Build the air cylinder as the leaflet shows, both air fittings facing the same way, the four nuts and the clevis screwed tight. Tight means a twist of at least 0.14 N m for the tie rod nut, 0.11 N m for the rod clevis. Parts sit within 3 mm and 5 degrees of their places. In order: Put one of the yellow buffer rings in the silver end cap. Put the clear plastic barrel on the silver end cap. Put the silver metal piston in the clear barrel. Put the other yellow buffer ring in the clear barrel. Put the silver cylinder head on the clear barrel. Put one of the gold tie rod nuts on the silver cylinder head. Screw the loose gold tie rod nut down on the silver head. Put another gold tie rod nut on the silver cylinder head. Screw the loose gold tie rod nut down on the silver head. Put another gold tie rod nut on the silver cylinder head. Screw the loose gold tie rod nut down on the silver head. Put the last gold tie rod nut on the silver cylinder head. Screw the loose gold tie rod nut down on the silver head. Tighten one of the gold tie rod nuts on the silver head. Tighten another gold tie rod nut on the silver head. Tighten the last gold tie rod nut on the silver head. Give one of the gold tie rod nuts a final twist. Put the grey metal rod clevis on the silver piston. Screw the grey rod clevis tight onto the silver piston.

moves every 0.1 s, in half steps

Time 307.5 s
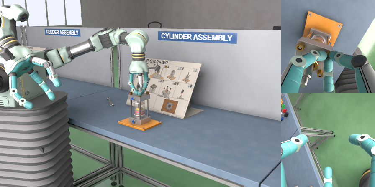C514 R435549449562574476431567527087t500449647i545525647m455525647e343543444 L497584592501600500503500400007t500512647i510494646m490495647e457526651

L498508502500636500500t500499500
L498504504502596500500i500502500m500500499
L498498502500542500500
L498490502500468502500m501500499
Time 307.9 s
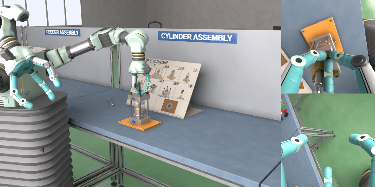C514 R436550449562575476431567528087t500449647i545525647m455525647e343543444 L497584592501600500446500416008t500512647i510493646m489494647e457524650

L498484502500410502500
L498486502500374500500
L498492502500362500500m501500500
L496498504500358500500
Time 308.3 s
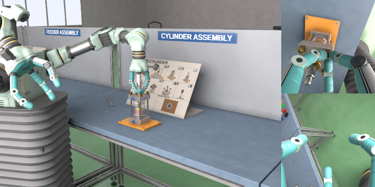C514 R436550449562575476431567527087t500449647i545525647m455525647e343543444 L497582591500600500507500400006t500511647i510495646m490494646e457524650

L498500504500374500500i500499500
L498510504500454500500
L498518502500548500500
L498518502500614500500
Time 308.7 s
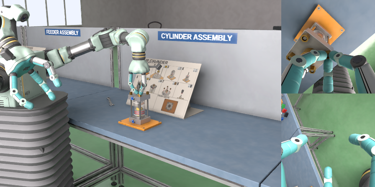C514 R436550449562575476431567527087t500449647i545525647m455525647e343543444 L497584592500600500542500409006t500511647i510494646m490494646e457526650

L498510502500636500500
L498510504500642500500i500501500
L498508504500636500500t500501500
L498504504500596500500
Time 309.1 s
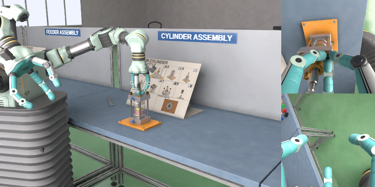C514 R436550449562575476431567528087t500449647i545525647m455525647e343543444 L497584592501600500462500408007t500511646i510493646m490494646e457524650

L498498504500542500500
L498492502500468500500i499502501m500501501
L498486502500410502500
L498486502500374500500
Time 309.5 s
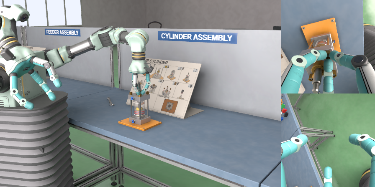C514 R436550449562575476431567528087t500449647i545525647m455525647e343543444 L497583592500600500465500406007t500512647i510495647m490495647e457524650

L498490502500362500500t500499500
L496496502500358500500i500500499m500500499
L498500502500372500500i500499499
L498510502500454500500
